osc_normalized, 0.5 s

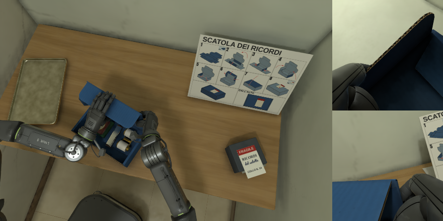R 626 -7 959, 6 82 -57, 100 -9 -3, 2, tips 11 24 104, 17 39 104, 3 39 105, -10 41 101, -23 40 92. L 607 89 973, 88 -4 -47, -47 2 -88, 81, tips 13 19 98, 18 -100 98, 3 -99 100, -11 -99 97, -25 -99 76. Base. Camera 446 -238 1769, 29 17 -94, 48 -88 -1

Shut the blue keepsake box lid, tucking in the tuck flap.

[0.000, 0.000, 0.000, 0.000, 0.000, 0.000, 1.00, 0.000, 0.000, 0.000, 0.000, 0.000, 0.000, 0.000, 0.000, 0.000, 0.000, 0.000, 0.000, 0.000, 0.000, 0.000, -0.038, 0.009, 0.080, 0.001, 0.165, -0.031, -1.00, 0.000, -0.068, 0.031, -0.001, 0.000, 0.001, 0.006, -0.009, -0.004, 0.000, 0.000, 0.000, -0.009, -0.035, -0.033, 0.000, 0.000, 0.000]
